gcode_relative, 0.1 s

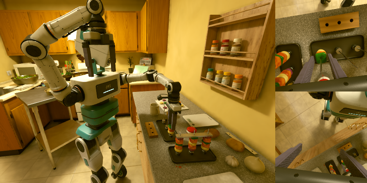R 323 -185 1383, 0 0 -100, 0 100 0, 128. L 586 98 1007, 1 0 -100, -64 77 0, 46. Base. Camera 779 -590 1487, -51 79 -33, 84 54 -2

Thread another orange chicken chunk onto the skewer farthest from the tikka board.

T2 G91 G1 X0.0 Y0.0 Z17.0
